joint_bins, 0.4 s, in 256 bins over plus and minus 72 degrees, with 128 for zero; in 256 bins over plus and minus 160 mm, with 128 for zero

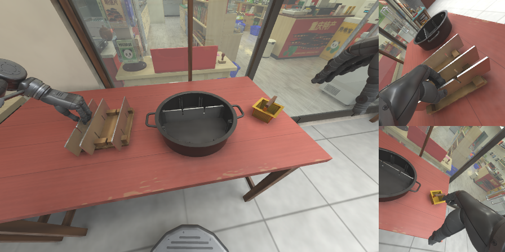R joints 138 72 -82 114 -87 97 -138, 431 -327 281, 0 0 -100, 100 0 0, 96, tips 15 -12 123, 21 106 124, 4 106 125, -13 107 122, -28 104 102. L joints 104 61 -87 56 125 -91 -83, 544 444 68, 0 0 -100, -18 98 0, 0, tips 15 -39 124, 23 -53 125, 6 -53 125, -10 -40 63, -21 -40 58. Torso joints 161. Base. Camera 179 1 438, 68 1 -74, 1 -100 0

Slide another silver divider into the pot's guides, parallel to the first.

128 128 128 128 128 128 128 255 128 128 128 128 128 128 128 128 128 128 128 128 128 128 128 133 127 128 127 128 124 131 0 128 128 128 128 129 128 128 129 128 128 128 125 128 128 126 128 128 128 128
